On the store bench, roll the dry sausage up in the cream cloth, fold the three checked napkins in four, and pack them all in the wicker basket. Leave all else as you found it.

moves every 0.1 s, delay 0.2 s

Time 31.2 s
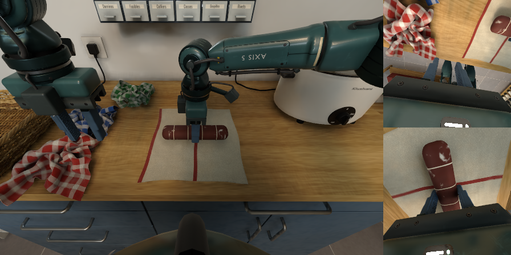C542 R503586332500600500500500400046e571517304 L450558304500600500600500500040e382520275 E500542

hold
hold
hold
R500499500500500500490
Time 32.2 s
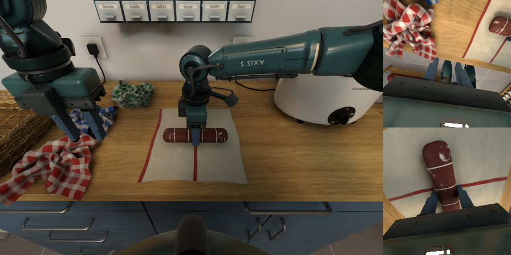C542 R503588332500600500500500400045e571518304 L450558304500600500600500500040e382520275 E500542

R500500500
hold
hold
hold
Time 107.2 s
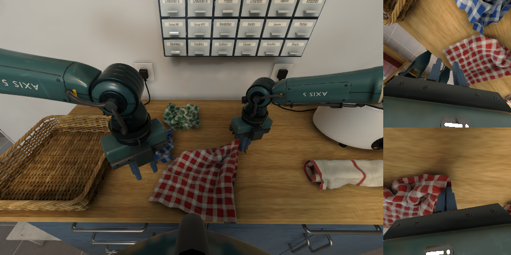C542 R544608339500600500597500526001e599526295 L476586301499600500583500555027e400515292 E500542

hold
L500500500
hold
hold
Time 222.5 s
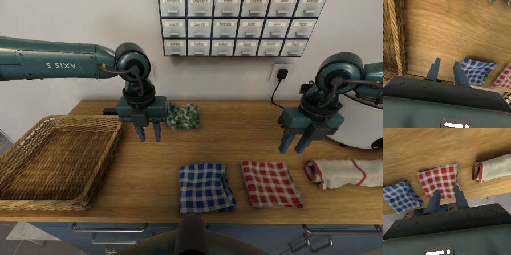C542 R566587319500600500600500499033e623527270 L472585329500600501600500500033e404519295 E500542

R469505532504500500500 L495505525504501500500
R469504532504500500500 L495505525504501500500
R469504532504500500500e470496528 L495505525504500500500
R468505532504500500500e469497526 L495505526504500500500
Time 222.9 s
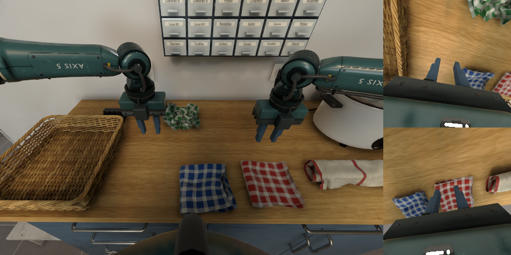C542 R553590332501600506600500499033e614526282 L470587339500600506600500500033e405521297 E500542

R469505532505500500500e468499524 L495504526505500500500
R469504531505500501500 L495504525505500500500
R469504531504500501500 L495504525504500500500
R469505532504500500500 L495505525504500500500
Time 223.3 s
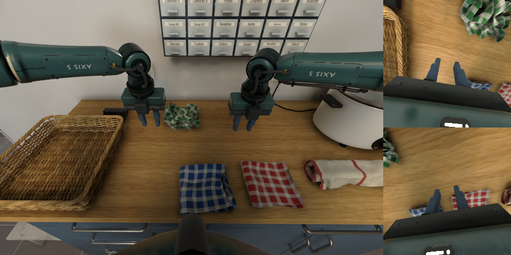C542 R540592346501599512600499499033e600525294 L468589351500599512600500500033e407523298 E500542

R470505532505499500500 L495505525504500500500e508503505
R469505531505499500500 L495504526504500500500e508502504
R472504529504500500500 L496503524504500500500
R482502518 L497503515503500500500
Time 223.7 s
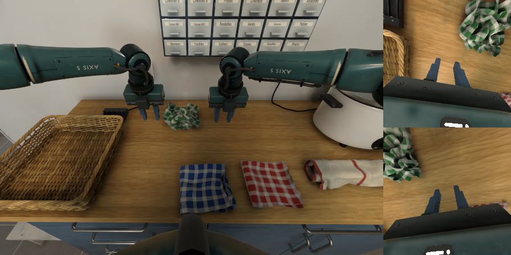C542 R526594360501598518600500500033e585527303 L466592362500598518600500500033e410525300 E500542

R494500506
hold
hold
R510500497 L511507501498500500500
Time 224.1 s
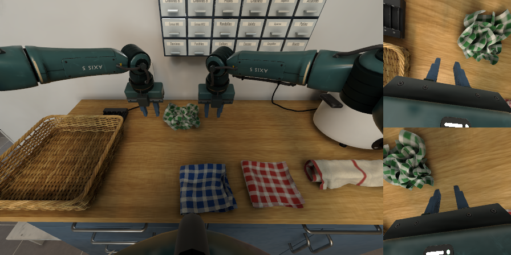C542 R520595367501598520600499499033e574529306 L465593367500598521600500500033e412526301 E500542

R520500494 L523514503496500500497
R525500493 L530517503496500501500
R524500493 L530517503496500500500
R522500493 L528517503496500500500
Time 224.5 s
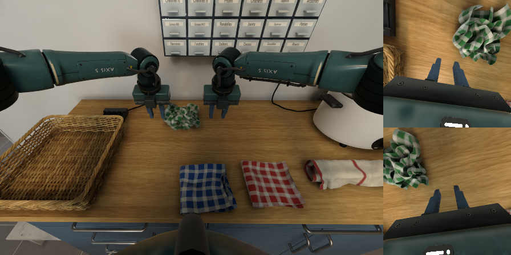C542 R525595365501598520600500499033e579529305 L471596367500599517600500500030e417528304 E500542

R520500493500500500500 L525516503496500500500
R513500495 L517510502
R505500498
L499500500500500500500
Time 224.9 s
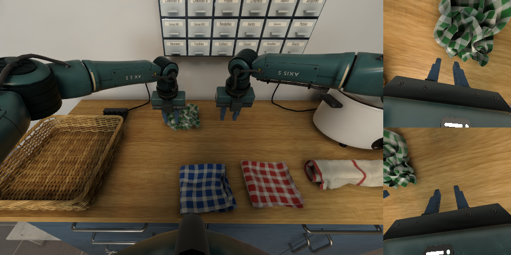C542 R534595362500598521600500499033e589528301 L483604368500599511600500500030e432535308 E500542

hold
L500501500
L501507502
L500515503
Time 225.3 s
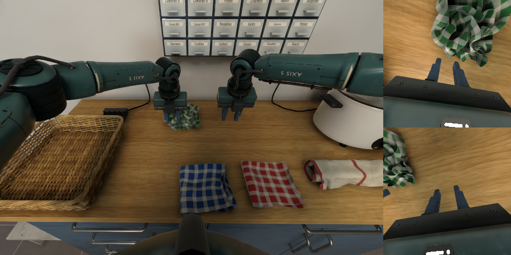C542 R535595361500598520600500499033e589528301 L484604368500599510600500500030e432535308 E500542

L500518504
L501518503
L501514502
L500510500
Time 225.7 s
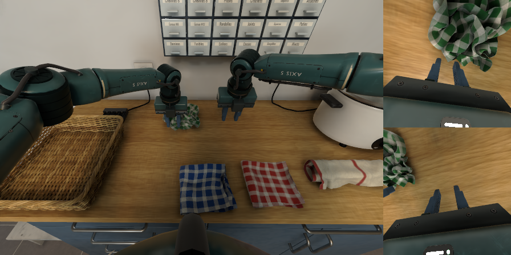C542 R535595361500598520600500499033e589528301 L484611370500599510600500500030e435539309 E500542

L500509500
L500508500
L500505500
hold
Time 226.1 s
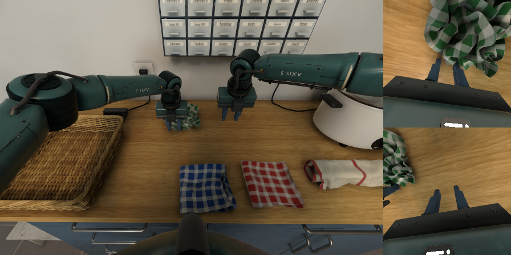C542 R535595362500598520600500499033e589528301 L484615370500599510600500500030e435541309 E500542

hold
L500502500500500500496
hold
hold
L499502500500500500496
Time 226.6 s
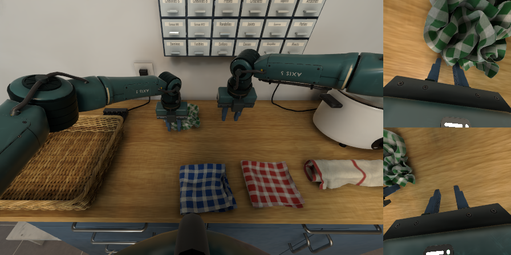C542 R535595362500598520600500499033e589528301 L484615370500599511600500500026e435541309 E500542

hold
hold
L498502500500500501495
hold
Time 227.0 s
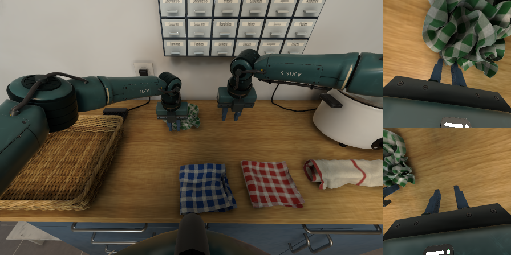C542 R535595362500598520600500499033e589528301 L484615370501599511600499500022e435541309 E500542

hold
hold
L499502500499500500496
hold
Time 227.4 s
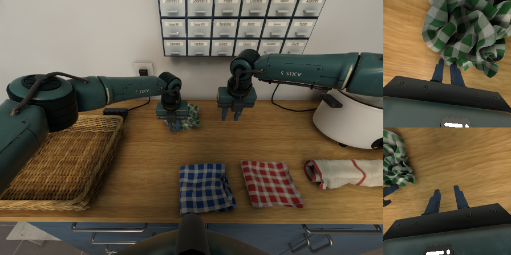C542 R535595362500598520600500499033e589528301 L484615370500599511600500500017e435541309 E500542

L499502500500500501500
hold
L499502500500500500496
hold
